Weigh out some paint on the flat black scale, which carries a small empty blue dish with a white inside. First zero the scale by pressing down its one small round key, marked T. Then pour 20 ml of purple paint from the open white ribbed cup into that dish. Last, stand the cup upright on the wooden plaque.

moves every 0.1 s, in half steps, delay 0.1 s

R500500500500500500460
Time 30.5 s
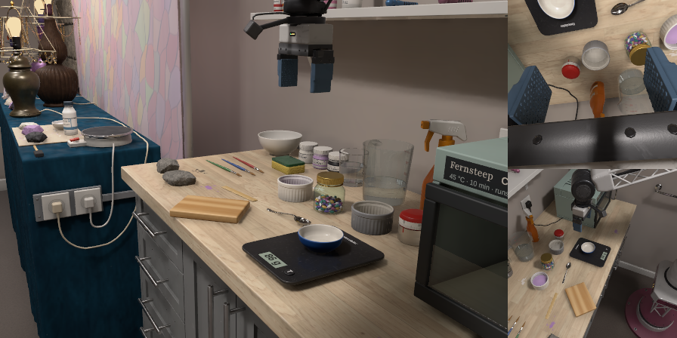C516 R520522478500600500451500587094e432429356

R496508491500502500460
R495522474500502500460
R490538454500504500500
R487554436500506500460
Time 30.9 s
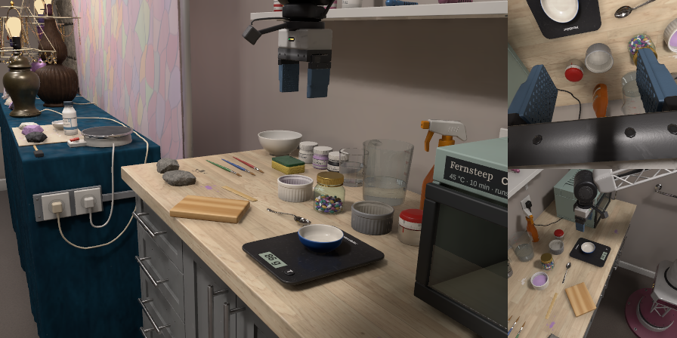C516 R519525475500600500452500588073e431429355

R483566427500508500460
R482570424500508500460
R483574427500508500463
R485576427500508500500
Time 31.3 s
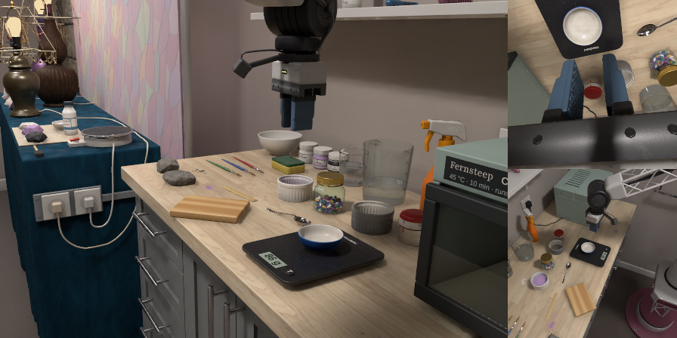C516 R516539460500600500457500590015e426429347

R486580432500508500500
R486586438498506499500
R487586442498506499500
R486590444500506500500
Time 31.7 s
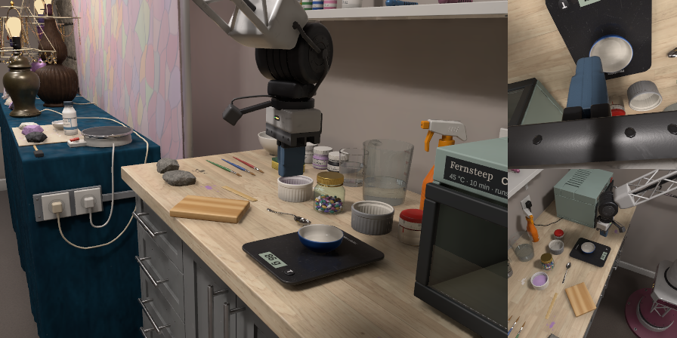C516 R513557445500600500462500592000e423429343

R487590449500506500500
R490590456
R493576465500504500500
R494556476
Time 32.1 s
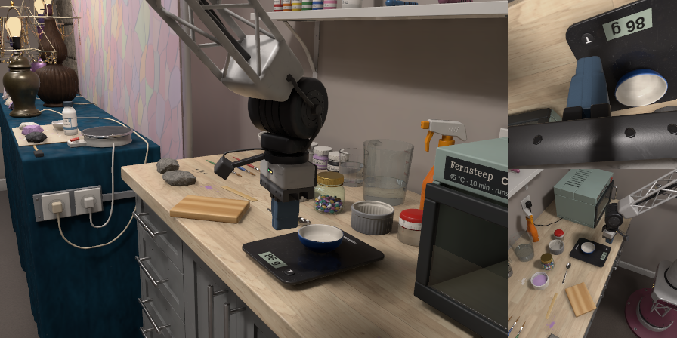C516 R510576435500600500465500594000e425431344

R497530487500502500500
R498514493
hold
hold
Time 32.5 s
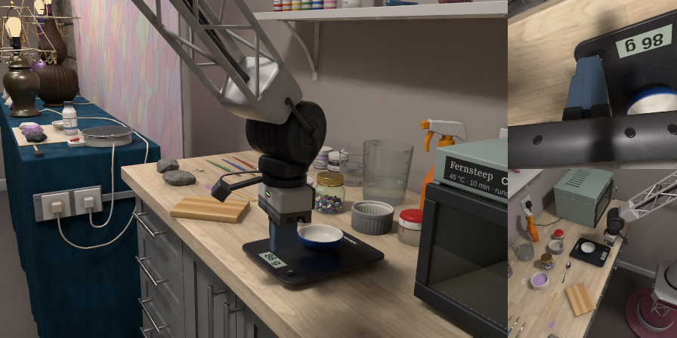C516 R510582433500600500466500594000e426432346

R502502501
R507516504
R512530508
R514540510
R514540510
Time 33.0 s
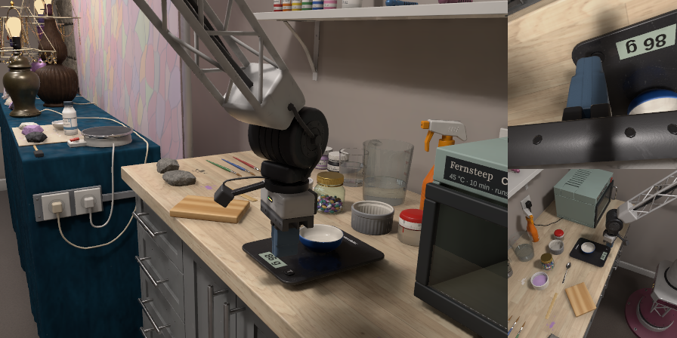C516 R511585433500600500466500594000e429432349

R509534507
R505524504
R501518502
R502516501
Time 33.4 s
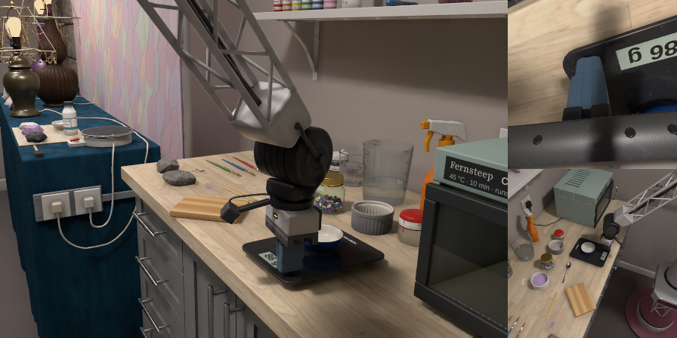C516 R513592435500600500466500594000e434434354

R500510500
hold
hold
R501484502
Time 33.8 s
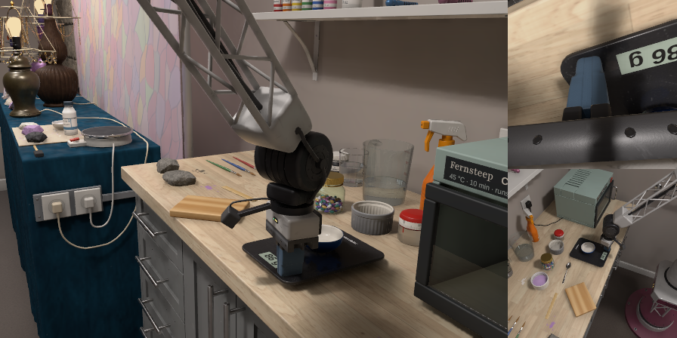C516 R513594435500600500466500594000e435434355

R502462509499502502540
R504442532499510504540
R503436555498518506540
R504434574497524510540
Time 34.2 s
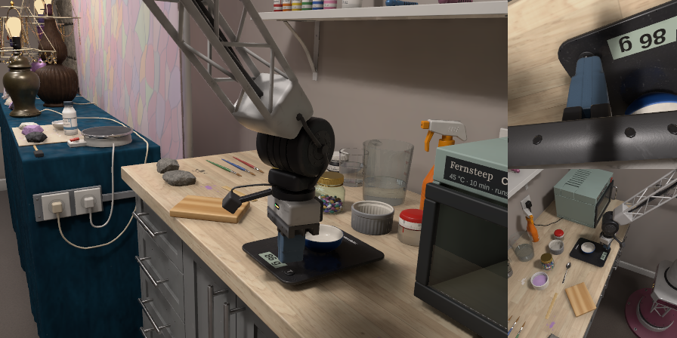C516 R514587438499600500469500595003e433433353

R507436585497528512540
R509446594497530512540
R508458600499530512540
R508472604501532513533
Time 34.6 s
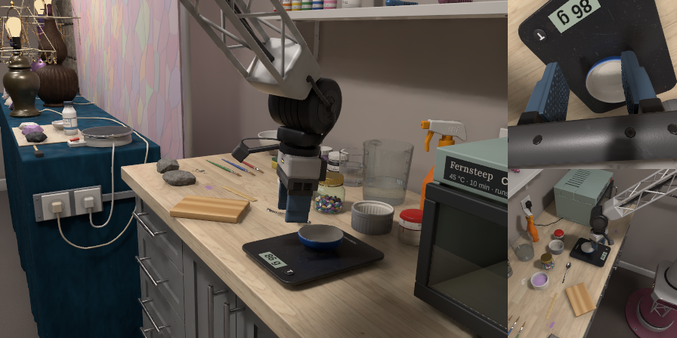C516 R515573455491600498488501599060e437433359

R510484607503534513500
R509492608502534515500
R509494610502534515500
R509496610503534513500
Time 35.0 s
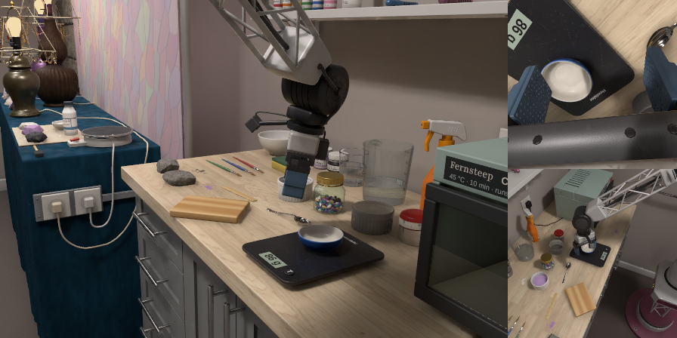C516 R517569478482598502513500599093e445436372

R509498610505534512500
R511498611507536512500
R511498611507536512500
R511502611507534512500
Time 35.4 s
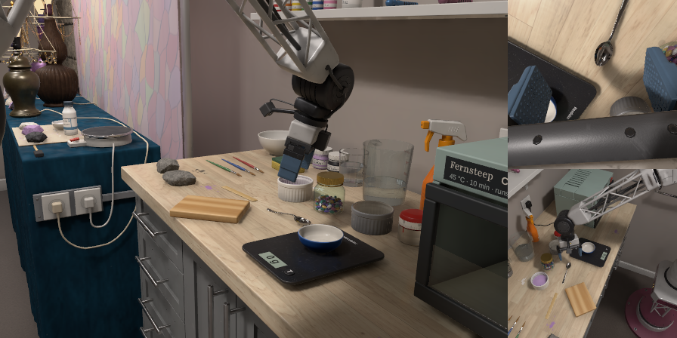C516 R519568501474596510537500593093e453441386

R511510611509534513500
R511522609509534511500
R510532605509532511500
R509538594508528508500
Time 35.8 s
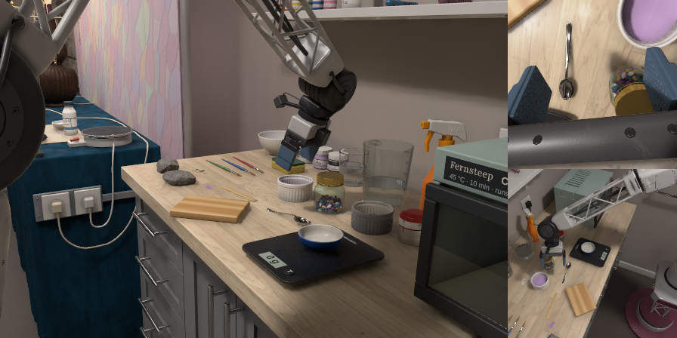C516 R521570525470593522559501581093e460447400

R509540579509526507500
R509532558507520504500
R506522537505512504500
R503512518504506501500
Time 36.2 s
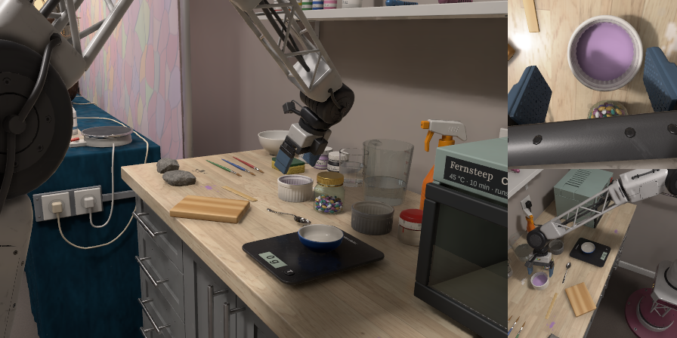C516 R523577542469590532573501568093e465454411

hold
hold
R500500500
R500502500
R498514501
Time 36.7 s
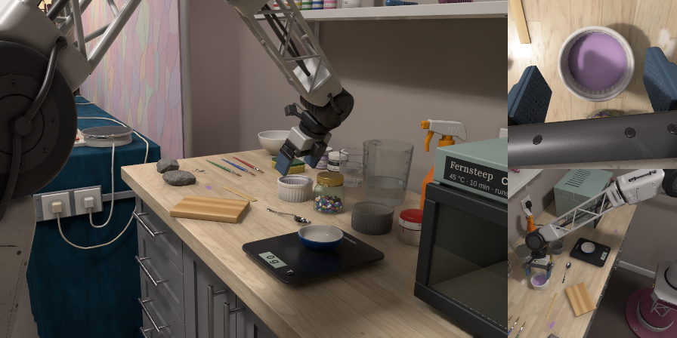C516 R523579544470589534575500566093e466456413

R497528503
R497532503
R496530505
R495528505
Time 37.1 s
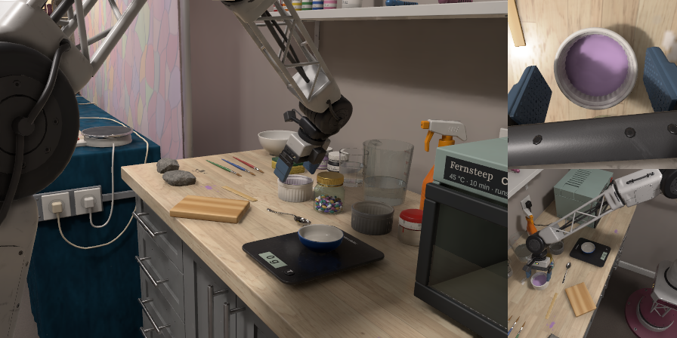C516 R523583545470589534575500566093e467457415

R495530505
R495526505
R495524505
R497514503
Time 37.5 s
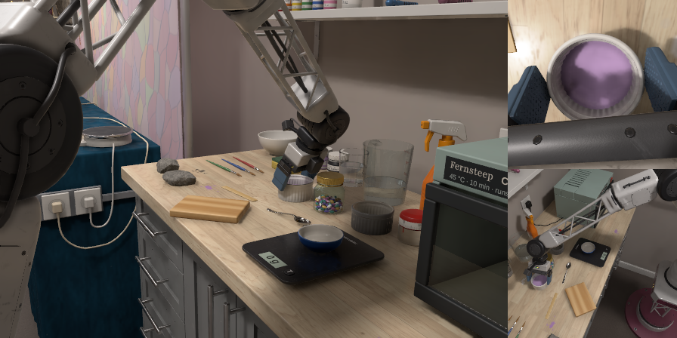C516 R522589546470589534575500567093e468459417

hold
hold
R500500500500500500460
R500500500500500500460
R500500500500500500460
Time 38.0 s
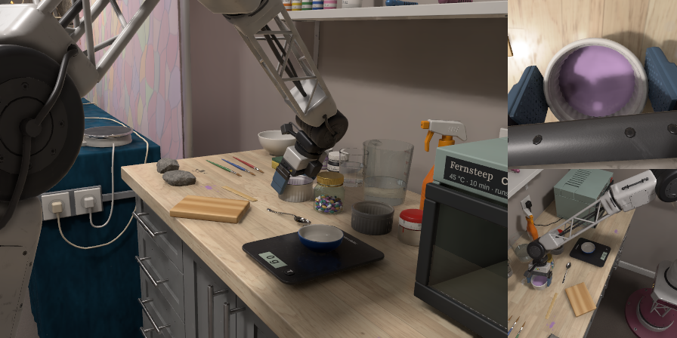C516 R521591546470589534575500567093e468460418

hold
R500500500500500500460
R500500500500500500490
R500500500500500500490
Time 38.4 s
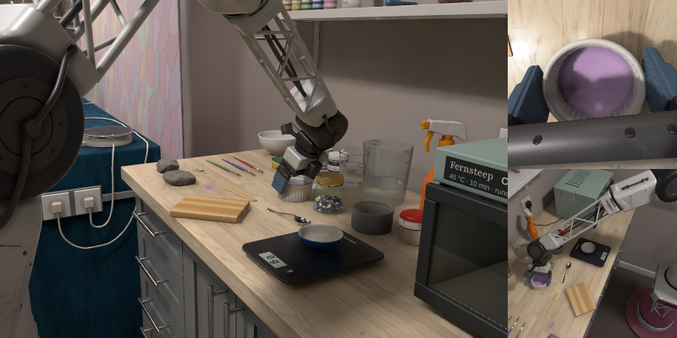C516 R521591546470589534575500567088e468460418

R502500501500500500490
hold
R500500500
hold
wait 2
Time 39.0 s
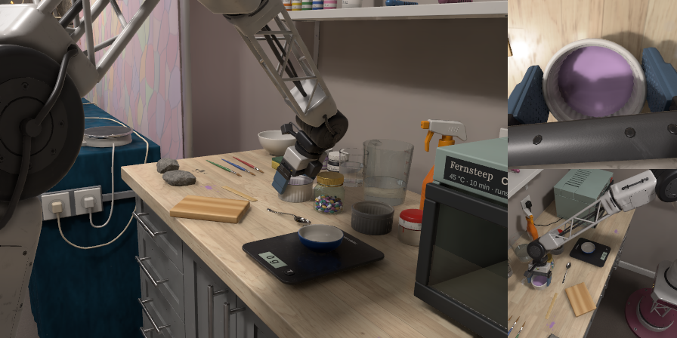C516 R521591546470589534575500567088e468460418

R500478500
R501454498
R502426492500502500500
R502410480500506500500
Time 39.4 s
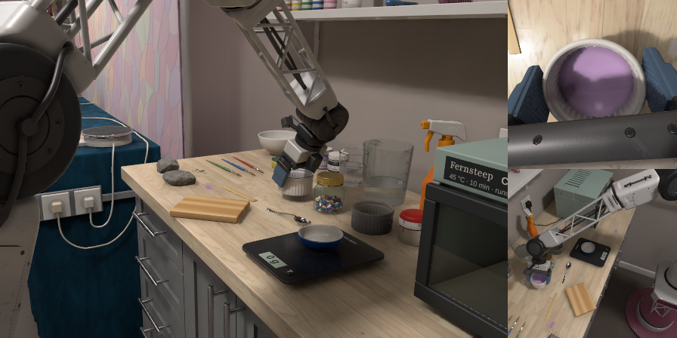C516 R521585546470589534575500566088e467458416

R504402462500512500500
R506408441500518500500
R507438417498526499500
R509466399500532500500
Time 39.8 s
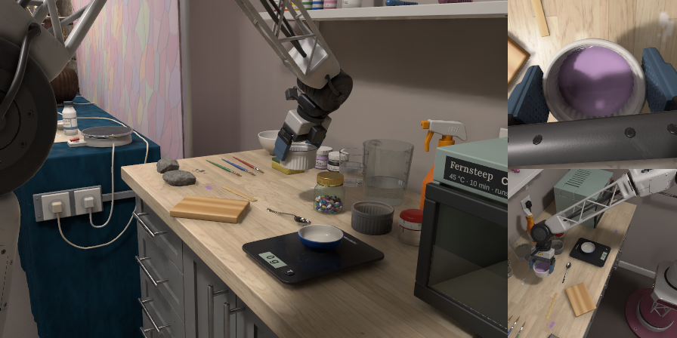C516 R522566536474589537581500558088e461449404

R512488389499538502500
R511496387500540500500
R511500385498538499500
R511502385494536498500
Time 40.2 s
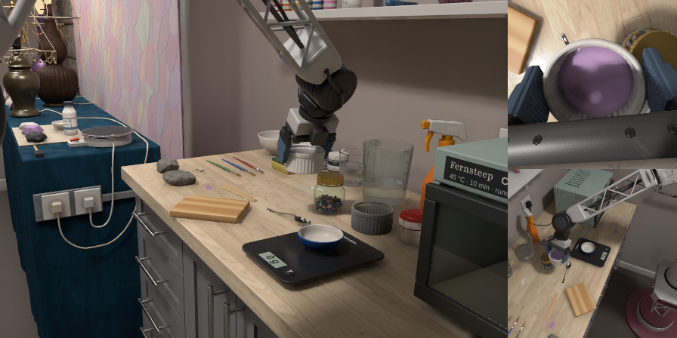C516 R524564513485589543594500534088e453441385

R512506383490534497500
R512510383486530498500
R512516383478524498500
R510522382472520496500
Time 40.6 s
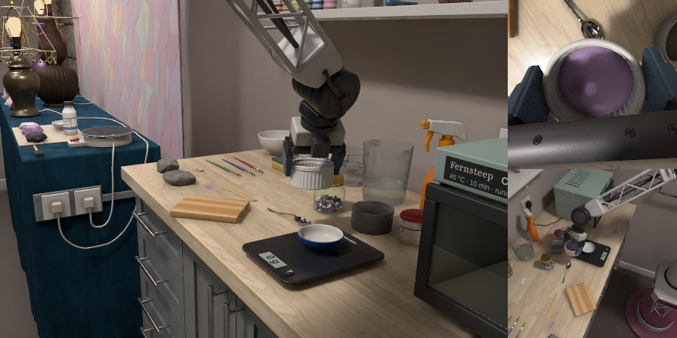C516 R527565488495592539599501511088e445435369

R509526384468518497500
R507524392467514499500
R507522407469510500500
R507518423473508501500
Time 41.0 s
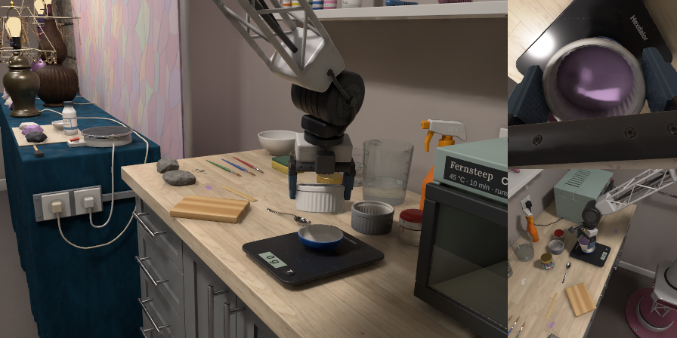C516 R528571464500598518600500499088e441433362

R505512445481506501500
R504508464487504501500
R501502482492502500500
R502500494
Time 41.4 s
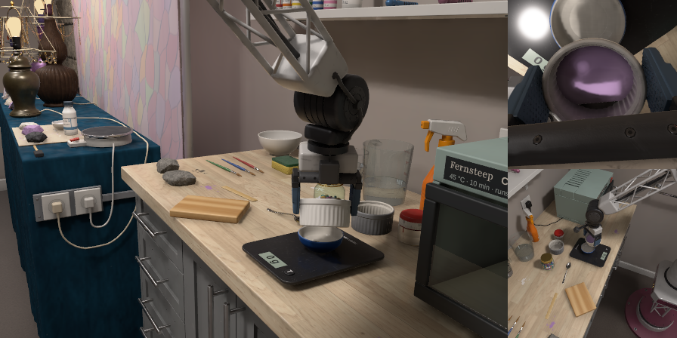C516 R529573454500600506600500494088e440432360

hold
hold
R499498502494500500500
R499498504485500500500
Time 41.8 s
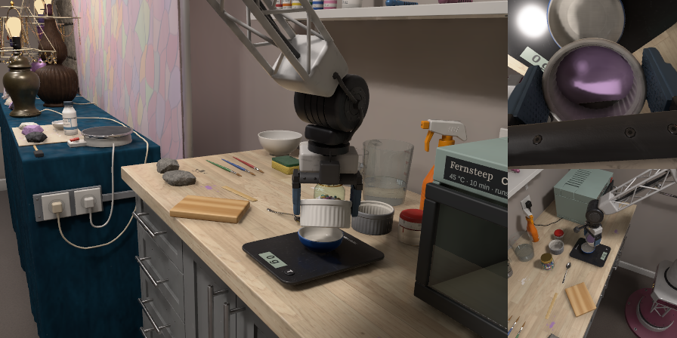C516 R529573453500600505600500494088e440432360

R499500504477500502500
R499502504472500503500
R499502504468500502500
R499502504466500501500
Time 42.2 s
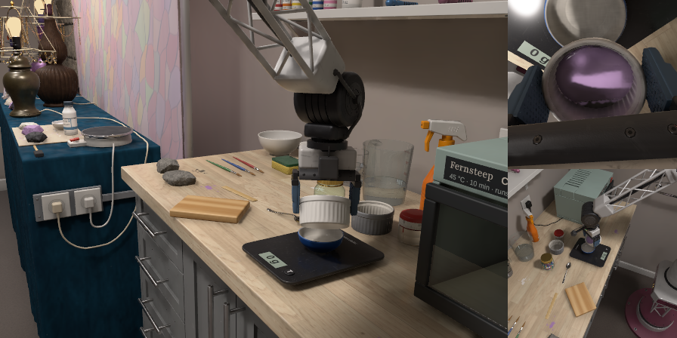C516 R529574454499599488600500494088e443433365

R501504502468500502500
R501502504470500502500
R499502504477500502500
R500500506484500500500
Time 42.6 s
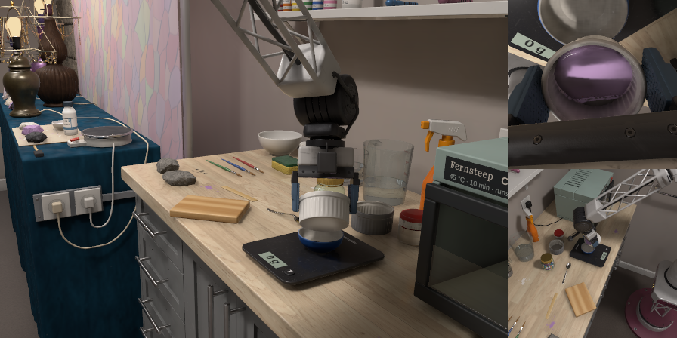C516 R529574455498594466600500494088e448436373

R501500504492500500500
hold
hold
hold
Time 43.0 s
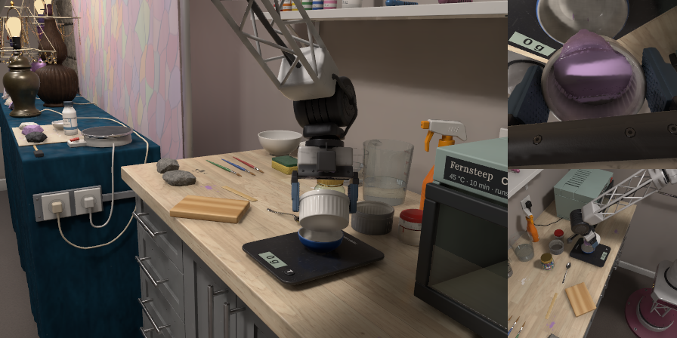C516 R529574455498592461600500494088e450437376

hold
hold
hold
hold
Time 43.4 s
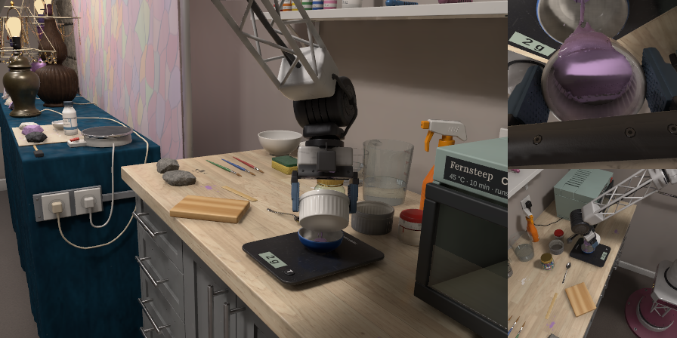C516 R529574455498592461600500494088e450437376

hold
hold
hold
hold
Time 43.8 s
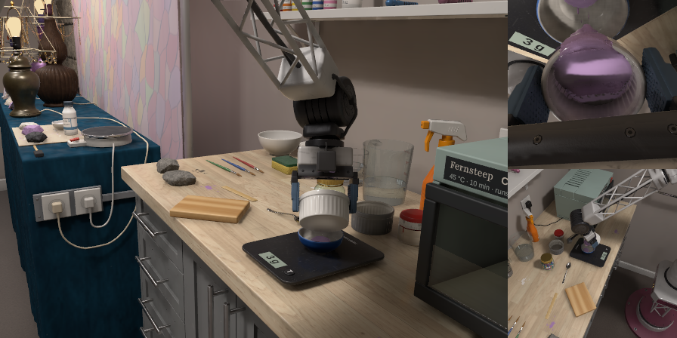C516 R529574455498592461600500494088e450437376

hold
hold
hold
hold
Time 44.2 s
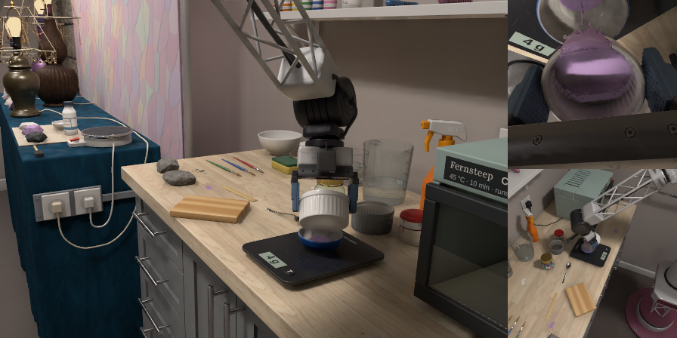C516 R529574455498592461600500494088e450437376

hold
hold
hold
hold
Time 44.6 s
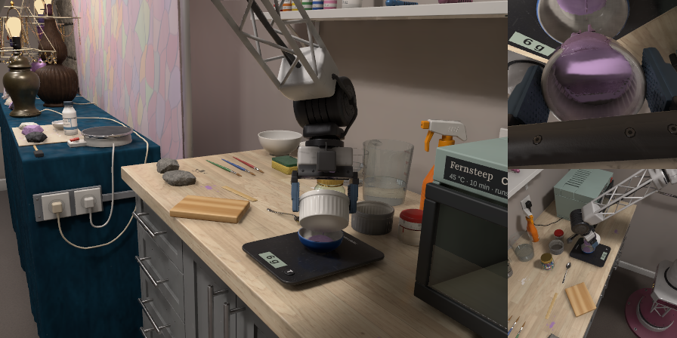C516 R529574455498592461600500494088e450437376

hold
hold
hold
hold
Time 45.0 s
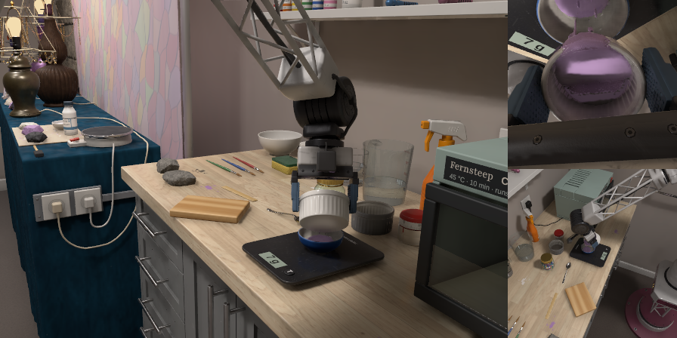C516 R529574455498592461600500494088e450437376

hold
hold
R500498500
hold
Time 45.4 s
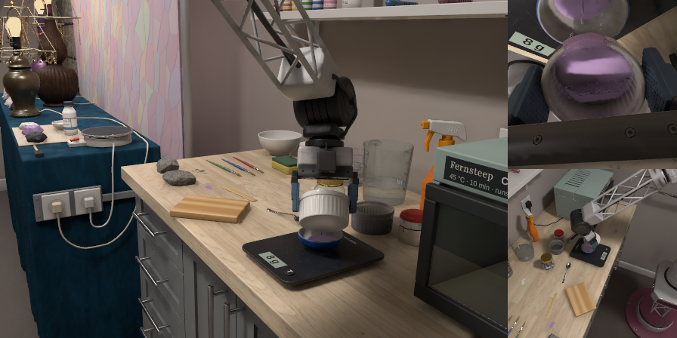C516 R529574455498592461600500494088e450437376

hold
hold
hold
hold
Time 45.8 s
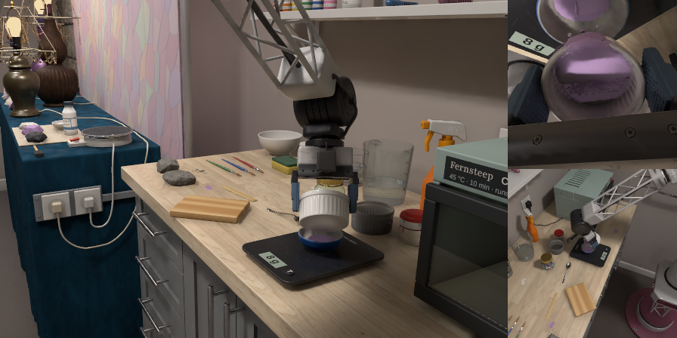C516 R529574455498592461600500494088e450437376

hold
hold
hold
R499498502494500500500
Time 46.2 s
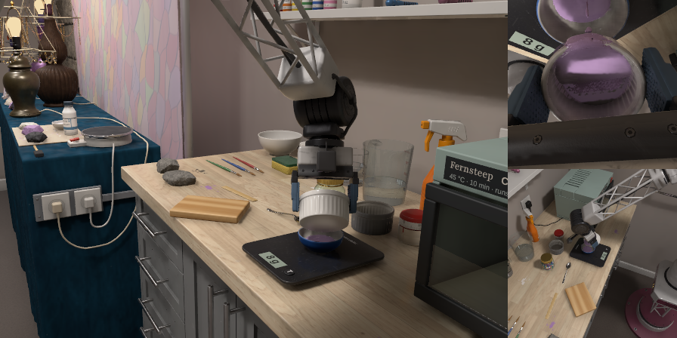C516 R529574455498592461600500494088e450437376

R499500504489500501500
R501500504487500501500
R501500504489500501500
R501498502492500500500
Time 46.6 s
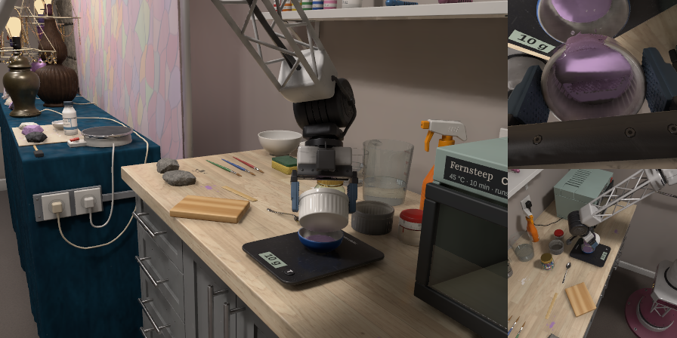C516 R529574456497589455600500494088e451438379

hold
R500498500
hold
hold
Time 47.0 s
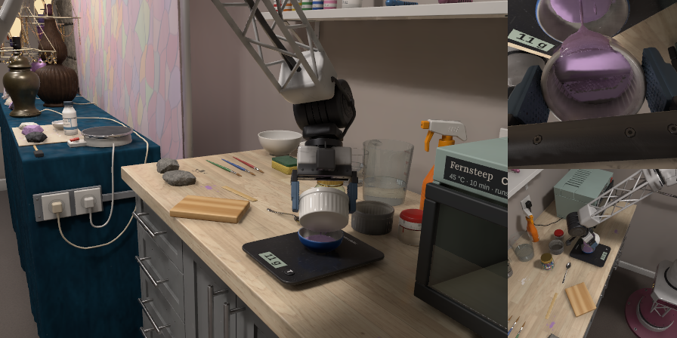C516 R529574456498588453600500494088e452438380

hold
hold
hold
hold
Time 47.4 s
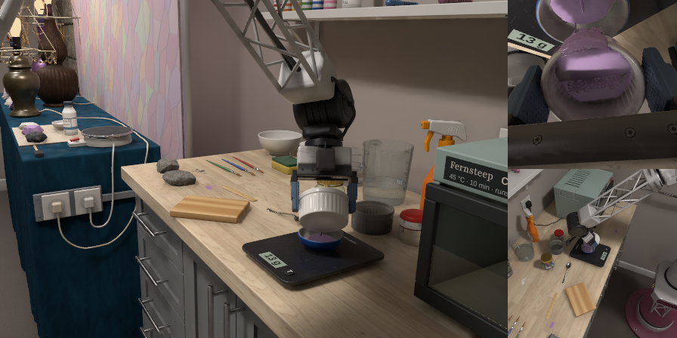C516 R529574456498588453600500494088e452438380

hold
hold
hold
hold
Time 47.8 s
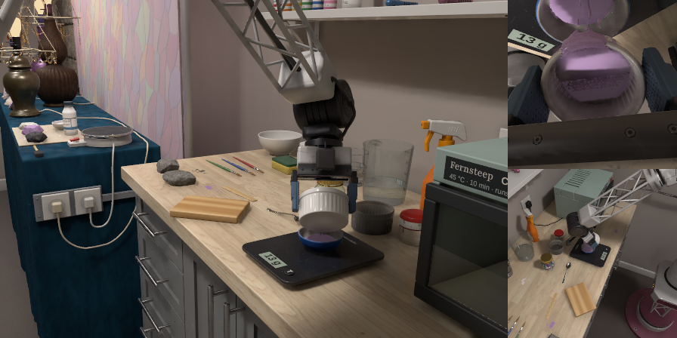C516 R529574456498588453600500494088e452438380

hold
hold
hold
hold
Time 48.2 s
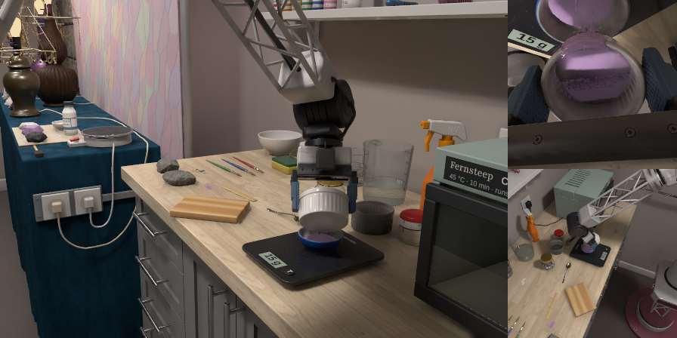C516 R529574456498588453600500494088e452438380

hold
hold
hold
hold
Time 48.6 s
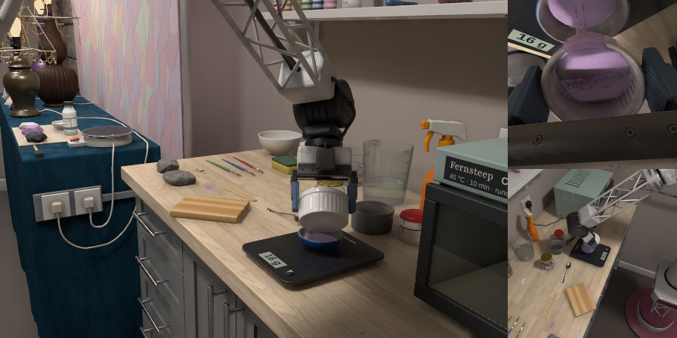C516 R529574456498588453600500494088e452438380

hold
hold
hold
hold
